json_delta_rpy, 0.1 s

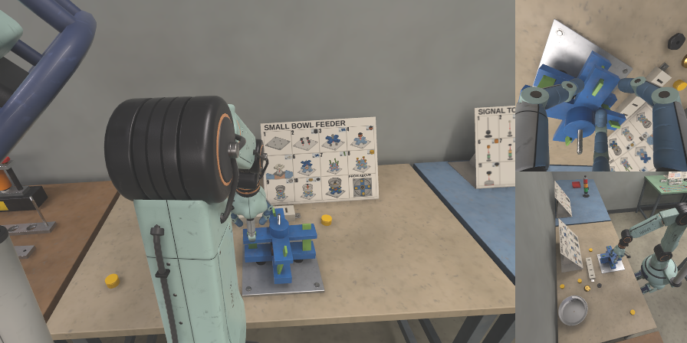R 352 -45 155, 18 0 -98, 98 4 18, 51, tips 0 -34 146, 29 17 146, -29 17 146. Base. Camera -250 -73 718, 84 0 -54, -3 -100 -5

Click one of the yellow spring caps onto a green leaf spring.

{"arm": {"position": {"x": 0.8, "y": 0.4, "z": 10.8}, "rotation": {"roll": 0.2, "pitch": 2.9, "yaw": 0.0}, "grip": 0.37}}
